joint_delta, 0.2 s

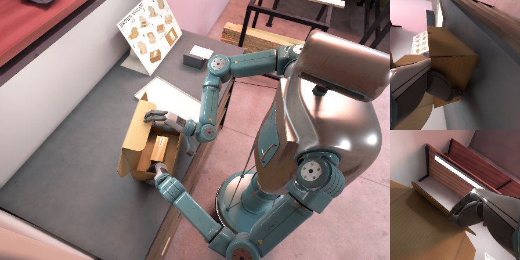R joints 82 4 -108 89 -35 -99 107, 592 38 223, 96 -3 -27, 27 -1 96, 0, tips 16 42 123, 20 56 125, 6 59 126. L joints 46 41 -49 94 65 -42 -69, 581 173 22, 65 4 -76, -3 100 2, 4, tips 13 -33 124, 19 -51 125, 4 -53 125. Torso joints 317. Base. Camera 397 540 957, 2 -56 -83, -99 -12 5

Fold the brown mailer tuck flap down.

R496502503501519510497499t500500500i501500500m500500500 L498501501503498504499496i500500500
